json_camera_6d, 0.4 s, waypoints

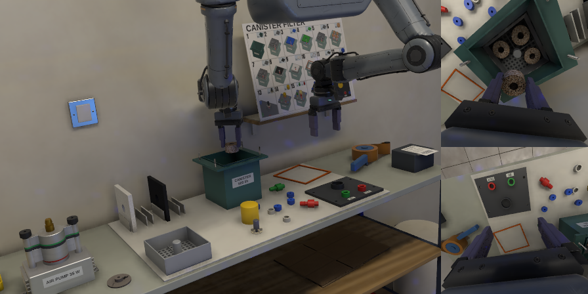R 367 -61 1614, 9 96 27, -85 22 -48, 94. L 38 -13 1680, 9 96 27, -97 3 24, 47. Base. Camera 651, -9 -96 -27
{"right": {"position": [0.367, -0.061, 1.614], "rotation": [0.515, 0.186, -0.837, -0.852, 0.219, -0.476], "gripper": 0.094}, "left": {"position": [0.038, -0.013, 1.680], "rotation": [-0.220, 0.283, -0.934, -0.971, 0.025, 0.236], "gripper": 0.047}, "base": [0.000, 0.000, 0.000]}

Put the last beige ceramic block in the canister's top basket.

{"right": {"position": [0.367, -0.061, 1.614], "rotation": [0.515, 0.187, -0.837, -0.852, 0.219, -0.475], "gripper": 0.094}, "left": {"position": [0.045, 0.052, 1.699], "rotation": [-0.219, 0.285, -0.933, -0.971, 0.026, 0.236], "gripper": 0.040}, "base": [0.000, 0.000, 0.000]}
